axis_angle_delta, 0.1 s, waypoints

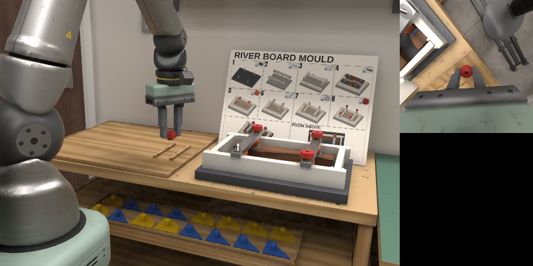R 442 -60 109, 1 0 -100, -82 57 0, 28. Base. Camera -430 -472 375, 90 35 -27, 36 -93 2

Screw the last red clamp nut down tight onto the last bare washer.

position: 0.4 -4.8 3.0; rotation: -0.01 0.02 1.00 23.8; gripper: 0.0
base: 0.0 0.0 0.0
